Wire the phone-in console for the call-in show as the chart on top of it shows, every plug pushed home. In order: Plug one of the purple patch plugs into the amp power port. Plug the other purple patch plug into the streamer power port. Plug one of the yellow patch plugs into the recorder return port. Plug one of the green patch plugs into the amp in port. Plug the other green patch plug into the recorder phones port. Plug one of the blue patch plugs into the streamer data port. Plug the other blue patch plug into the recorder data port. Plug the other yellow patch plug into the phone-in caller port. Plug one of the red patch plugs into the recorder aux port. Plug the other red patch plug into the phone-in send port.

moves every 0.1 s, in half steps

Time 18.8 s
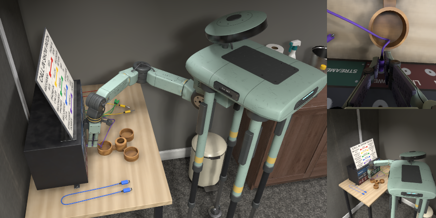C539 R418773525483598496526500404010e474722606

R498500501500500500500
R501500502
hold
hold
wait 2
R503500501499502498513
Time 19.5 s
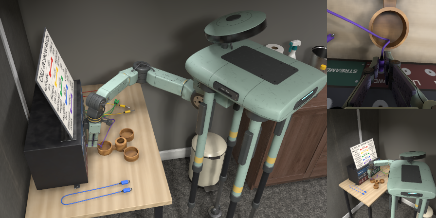C539 R418773525483598495526500404010e474722606

hold
R500500500
hold
hold
hold
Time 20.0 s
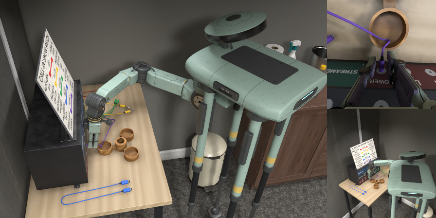C539 R418773525484599495526500403024e474722606

R507490501e501500502
R521472504500502500500e506490510
R537462513500516500500e511480517
R548464524502538499500e516476524
R553474531502558499538
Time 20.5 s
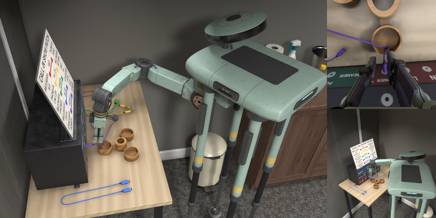C539 R427766529483599499507500400024e476718609

R554486532500572500500
R553496535500580500500
R549498536499584498500
R544498534499584498500
R534498532499584498500
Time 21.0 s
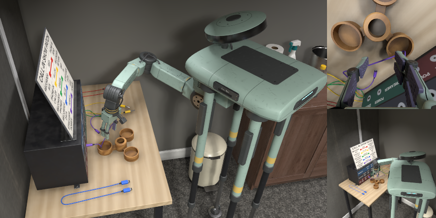C539 R439764538486599510438499422060e481713616

R523498530501584497500e512460502
R511498528501582497500e513454501
R503498525500582500500
R499498524500582500500
R496498523500582500500
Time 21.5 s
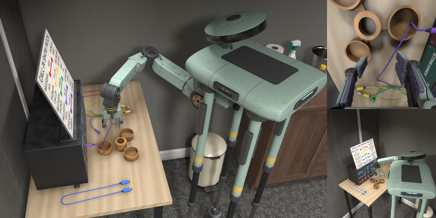C539 R441764545498599516401500486062e483705616

R496498523500584500500
R497498520500582500500
R496496521500582500500
R496498521498580501500
R496498523498582501500
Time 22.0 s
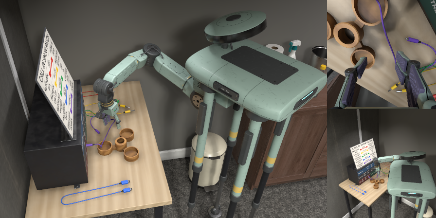C539 R440763551509599513419500559062e485702617

R496498523500582500500e511506517
R496498521500582500500e509510516
R496498521500582500500
R496496521500582500500
R491498521500580500500
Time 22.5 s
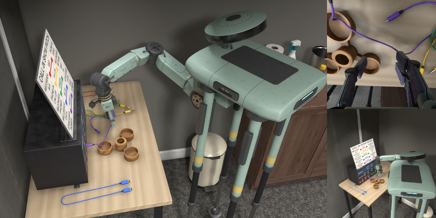C539 R439762557516599503482500598062e489702622

R487498520500582500500
R477498518500582500500
R465496516500582500500
R456498513500582500500e503496501
R447498513501582502500e495506498
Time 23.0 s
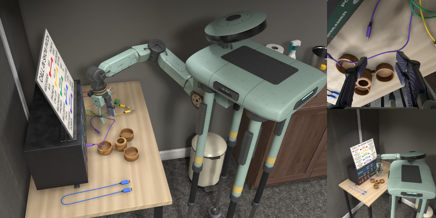C539 R430762561513599491556500583062e492699624

R445498509501580502500
R447498508500574500500
R452498508500566500500
R462498507501552502500e492510497
R476498505501534502500e493522505
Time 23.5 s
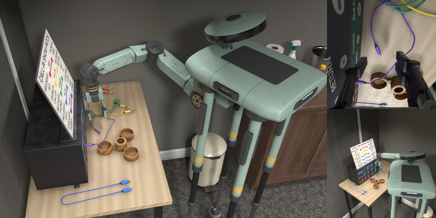C539 R418761563506599486592500538062e490700622

R490500502
R496500501500504500500
hold
hold
R501528497501500502492
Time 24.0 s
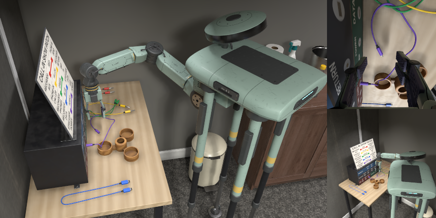C539 R417762563505599485594500534062e489702622

R500556496
R499578496500498500500
R499580498
R499566498
R500544500
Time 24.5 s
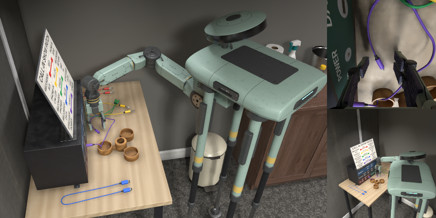C539 R417780563506599486594500535054e487710623

R500524500
R500508500
hold
R500502500498500501460
R500502500498500501460
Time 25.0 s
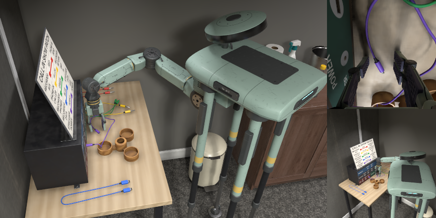C539 R417782563506599486594500535051e487711624

R500502500500500500460
R497504499500500500460
R497504499498500501460
hold
hold
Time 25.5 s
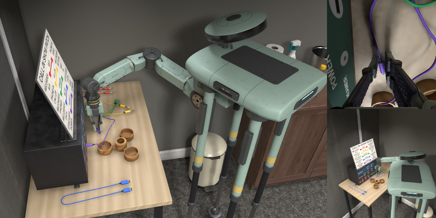C539 R417782563506599486594499535012e487711623

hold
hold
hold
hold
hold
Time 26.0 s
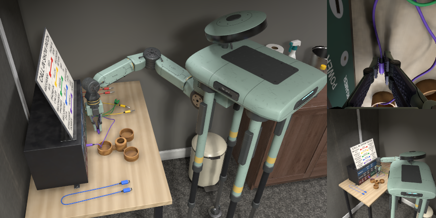C539 R417782563506599485594500535011e487711624

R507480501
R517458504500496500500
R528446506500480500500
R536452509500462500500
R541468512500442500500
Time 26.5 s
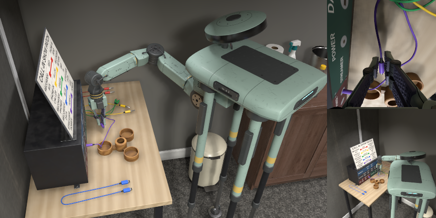C539 R424771564507599487585501552012e491706626

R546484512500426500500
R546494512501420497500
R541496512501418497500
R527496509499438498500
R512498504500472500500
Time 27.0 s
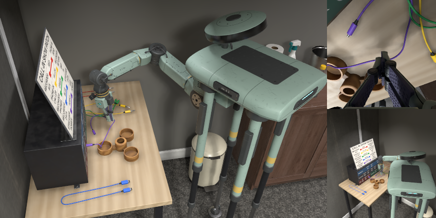C539 R433770567514599494537501593000e494707629

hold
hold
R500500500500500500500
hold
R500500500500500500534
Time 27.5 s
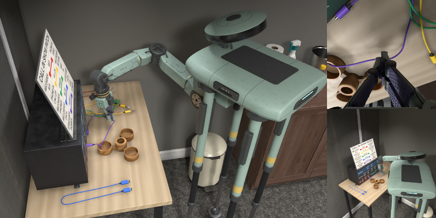C539 R434770567514599494536500593000e494707629

R500500500500488500500
R500500500500472500500
R500500500500454500500
R501500502502436499500
R500500500500424500500
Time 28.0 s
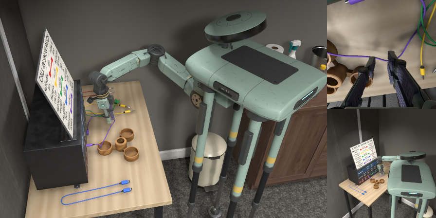C539 R434770567515599501497500600031e492708628

R500500500500422500500
R500500500500422500500
R499500503500420500500
R499500503500420500500
R500500500500420500500
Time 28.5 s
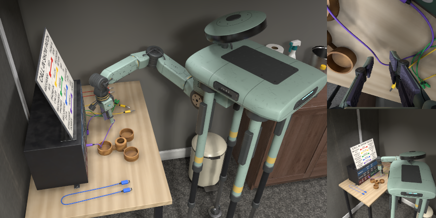C539 R433770568511599510431500572034e490710626

R500500500500418500500
R500500500500420500500
R498500501500420500500
R498500501500420500500
R497500503500420500500
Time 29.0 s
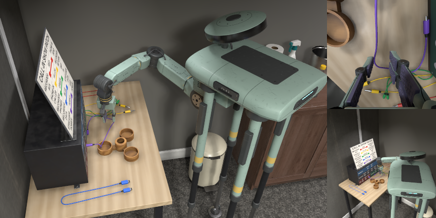C539 R433770568501599515400500506034e490711628

R494500507500420500500
R487498511500420500500
R481496518500418500500
R476496527500420500500
R470496533499420498500
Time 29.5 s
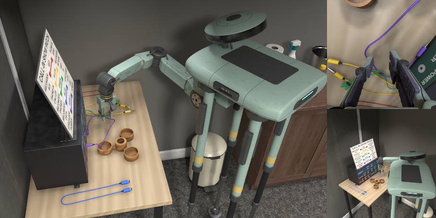C539 R429769573491599512423500437034e494713632

R465496537499420498500
R464494538499420498500e516524519
R464494540499418498500
R464494540499418498500
R465494537500422500500
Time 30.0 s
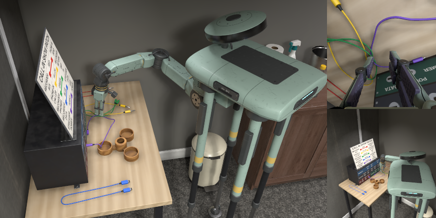C539 R419767583488599502486500401034e498718636

R468494534500428500500
R473496530500438500500
R479498523500450500500
R488498513500470500500
hold
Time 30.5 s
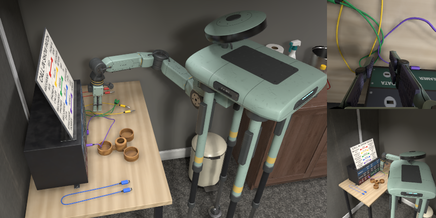C539 R414766589489599496530499404034e498720636

hold
R492520497502500499500
R484540493503500497500
R482554492502500495500
R486556493
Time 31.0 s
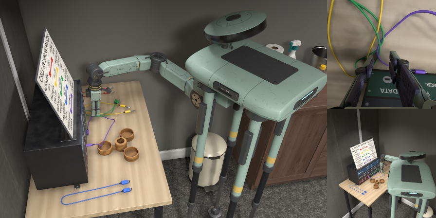C539 R411775588491600497530500405034e495723634

R492550497501500497500
R497536499
R500518500
hold
hold
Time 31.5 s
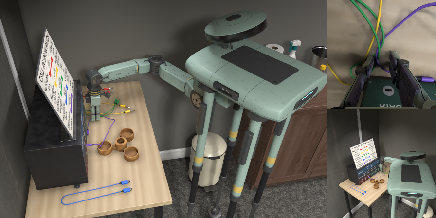C539 R410781587492600498530500405034e493726633

R500500500500500500466
hold
hold
hold
hold
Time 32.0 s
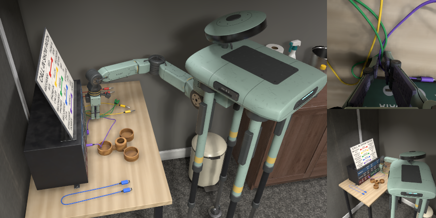C539 R410781587492600498530500405008e493726633

hold
hold
hold
hold
hold
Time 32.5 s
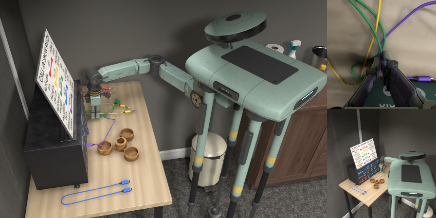C539 R410781587492600498530500405003e493726633

hold
R520490503500504500500
R542482503500510500500
R559480502500512500500
R565488502500514500500
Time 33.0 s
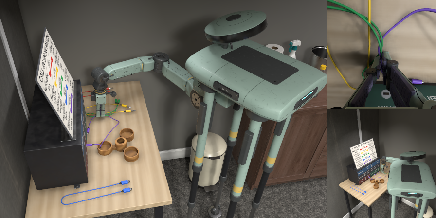C539 R418778588491600498524500403003e499725637

R569494505500514500500
R571498504499514498500
R569504500499514498500e543508528
R566506499499514498500
R558506500499512498500
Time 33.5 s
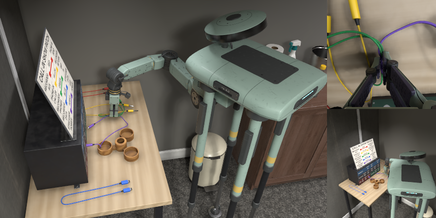C539 R438778588491600499510500401003e511725646

R543506500499508498500
R523504499
R508502499
hold
hold
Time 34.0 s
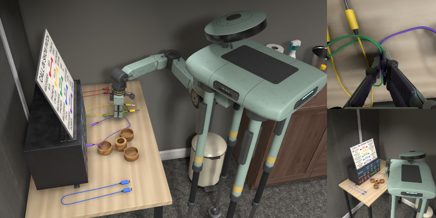C539 R442779588491600499508500400003e515726648

R498500501500502500500
R498500501500502500525
R500500500
hold
hold
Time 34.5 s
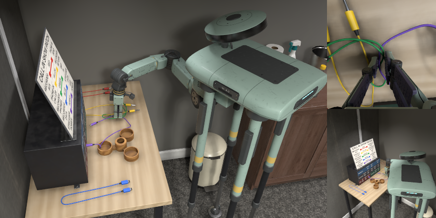C539 R442779588491600499507500400019e515726648

hold
hold
R498496501
R495474498500498500500
R484452493500496500500
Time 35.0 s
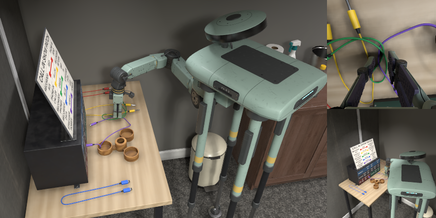C539 R441775588491600499508500400028e515724648

R455446479501486502500
R424452466500474506500
R407464455499468507500
R404474454499466507500
R420484461499472507500
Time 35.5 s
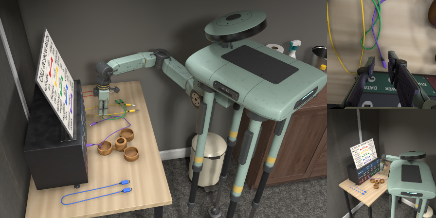C539 R420765578488599496532500405028e499719638

R436490469499478507500
R466494485500488504500
R490498496
hold
hold
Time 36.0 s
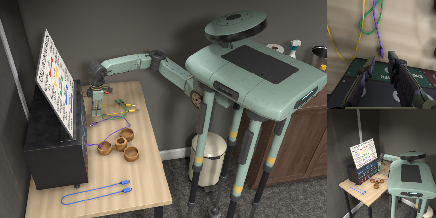C539 R414764575486599494539500408028e494719632

R501524502500496500500
R499550503500494500500
R499568503498494501500
R500572500e502546506
R502560499500498500500
